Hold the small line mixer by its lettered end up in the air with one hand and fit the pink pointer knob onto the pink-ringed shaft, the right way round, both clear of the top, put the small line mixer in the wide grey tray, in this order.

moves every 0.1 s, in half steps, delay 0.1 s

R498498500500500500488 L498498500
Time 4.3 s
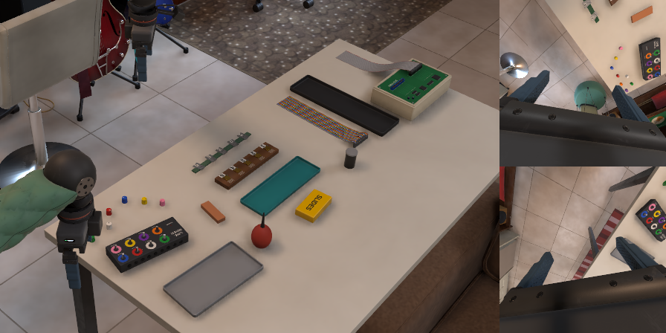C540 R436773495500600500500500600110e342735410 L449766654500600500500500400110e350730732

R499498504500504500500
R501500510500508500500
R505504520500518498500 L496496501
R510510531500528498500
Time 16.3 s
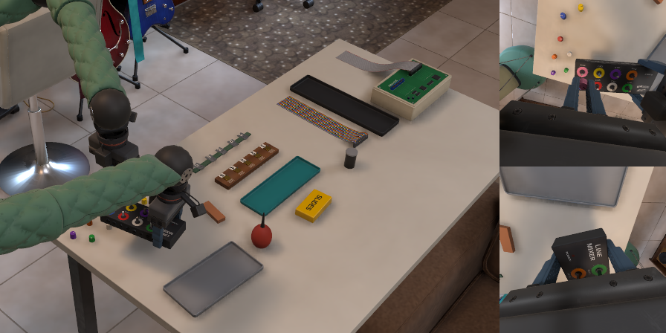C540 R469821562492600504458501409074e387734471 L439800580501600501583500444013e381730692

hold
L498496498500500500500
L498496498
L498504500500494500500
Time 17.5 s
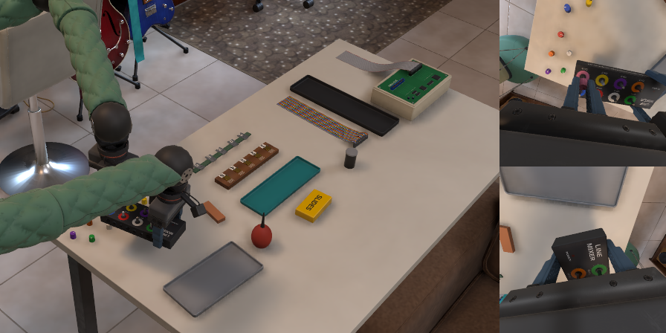C540 R469821562492600504458500409074e387734471 L439809580500600501589500455013e382733691

hold
L498494500490498503500
L498494500479496509500
L498496502475498511500
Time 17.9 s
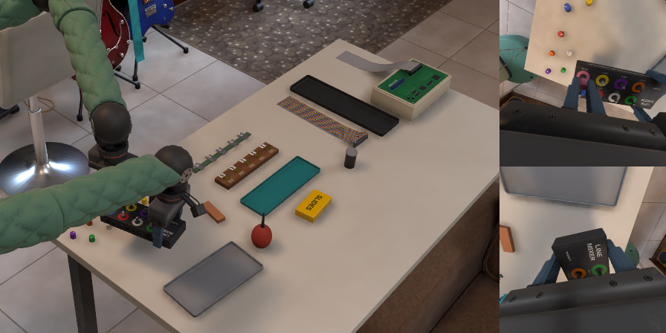C540 R469821562492600504458501409074e387734471 L439809580499600499590500456013e382734692

L496500501477498511500
L498498500487498506500
L498498498494500503500
hold
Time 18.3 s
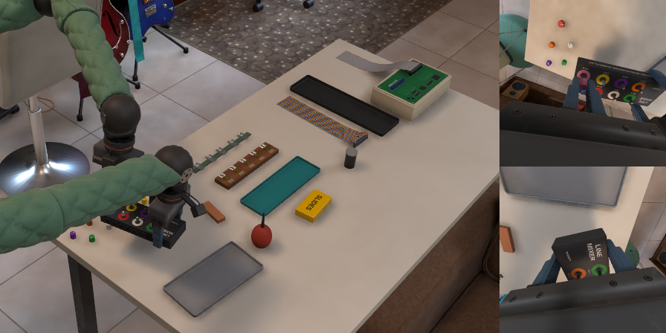C540 R470821562492600504457500409074e387734471 L439809580493599484590500457013e380741698

hold
hold
L496498501
L496500501
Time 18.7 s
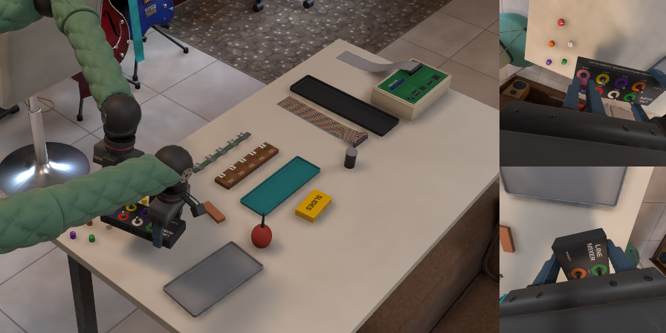C540 R469821562492600504458500409074e387734471 L439809580492598484590500457013e380741699

L498504500
L498508498
L498510498
hold
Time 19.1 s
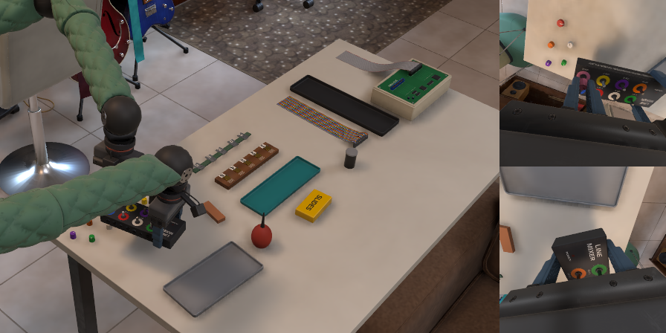C540 R469821562493600504458500409074e387734471 L439810580492598484590500457013e380742699

hold
hold
L496498501500500500515
Le507506489
hold
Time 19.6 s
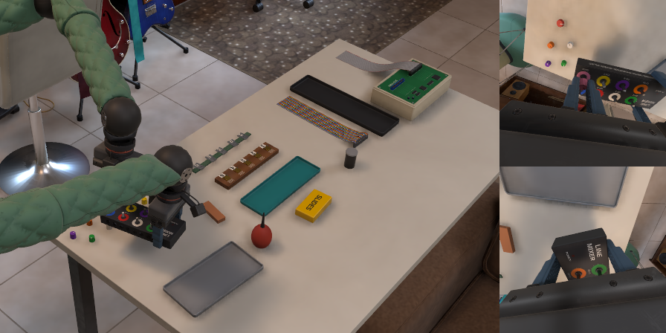C540 R469821562493600504458500409074e387734471 L439811580492598484590500457016e380742699

hold
L498494500
L500474502
L501456506
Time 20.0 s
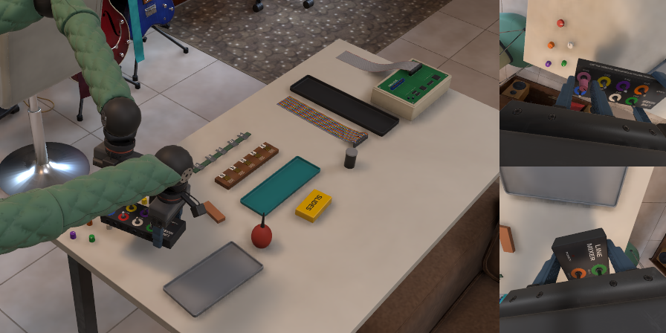C540 R469821562492600504458500409074e387734471 L438811580492598484590500457028e380741699

L501462504
hold
hold
L498498500
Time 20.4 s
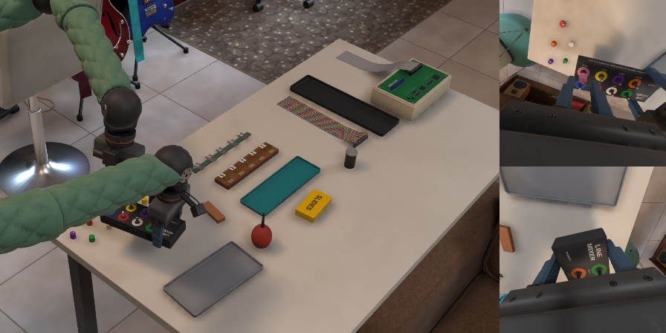C540 R469820562492600504458500409074e387734471 L439805581492598484590500457028e379739699

hold
hold
R496494501503500506500 L496492501497498494540
R494494501503500510500 L494486501496498486540
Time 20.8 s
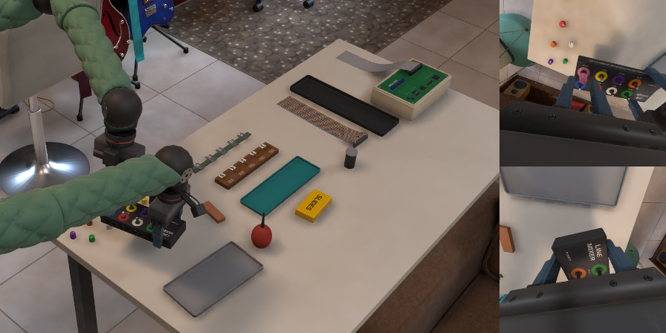C540 R469821562492600504458500409074e387734471 L439805581492598484590500457028e379739699

R492494501508500517500 L490476503492496473540
R492492501511500525500 L488468502489494463540e474484536
R490492501516500532500 L490464503488494455533
R490492503517500534500 L494464499488494453500
